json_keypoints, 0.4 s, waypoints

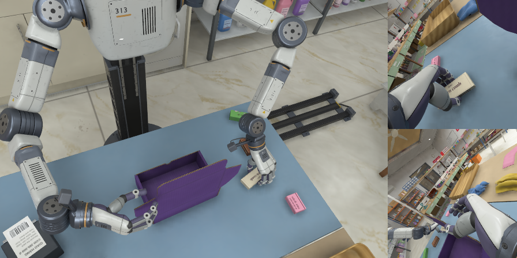R 618 -153 1096, -29 95 -13, 96 28 -5, 30, tips 15 25 125, 21 69 125, 4 69 126, -13 69 121, -27 72 110. L 583 277 835, 0 0 -100, -98 -21 0, 40, tips 16 -20 124, 21 -74 125, 4 -74 125, -12 -73 122, -27 -71 109. Base. Camera 916 -237 1856, -49 31 -81, 42 90 9
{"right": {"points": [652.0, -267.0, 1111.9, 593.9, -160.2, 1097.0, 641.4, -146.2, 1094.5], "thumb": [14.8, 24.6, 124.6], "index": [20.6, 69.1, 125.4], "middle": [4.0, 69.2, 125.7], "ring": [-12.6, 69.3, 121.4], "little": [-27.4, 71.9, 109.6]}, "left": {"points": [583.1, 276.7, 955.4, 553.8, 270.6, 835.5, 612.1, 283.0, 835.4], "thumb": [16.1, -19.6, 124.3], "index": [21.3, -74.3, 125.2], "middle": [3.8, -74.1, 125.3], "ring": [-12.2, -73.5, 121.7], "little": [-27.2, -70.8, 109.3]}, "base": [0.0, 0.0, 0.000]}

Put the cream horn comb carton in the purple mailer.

{"right": {"points": [651.9, -267.1, 1112.0, 593.8, -160.2, 1097.1, 641.4, -146.2, 1094.5], "thumb": [14.7, 24.7, 124.6], "index": [20.7, 69.0, 125.4], "middle": [3.9, 69.2, 125.7], "ring": [-12.9, 69.5, 121.2], "little": [-27.5, 71.4, 109.6]}, "left": {"points": [580.8, 273.7, 1010.5, 558.7, 269.6, 890.6, 602.5, 277.9, 890.5], "thumb": [16.0, -37.2, 120.4], "index": [21.0, -63.8, 123.4], "middle": [3.9, -68.9, 124.2], "ring": [-12.6, -71.0, 121.7], "little": [-27.2, -70.6, 109.3]}}
